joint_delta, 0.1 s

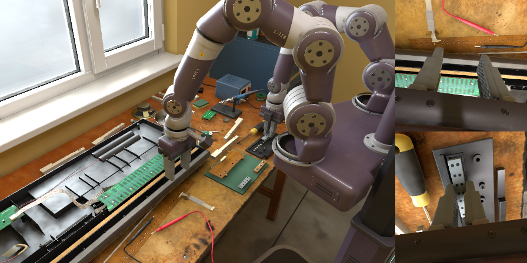R joints -8 39 44 89 0 8 -94, 390 -141 797, -1 0 -100, -98 -20 1, 15. L joints 43 7 44 104 0 24 -33, 285 400 948, 0 0 -100, -17 98 0, 50. Torso joints 754. Base. Camera -272 793 1553, 63 -52 -57, -62 -79 4

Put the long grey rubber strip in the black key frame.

R500509502494499494501496 B500500500
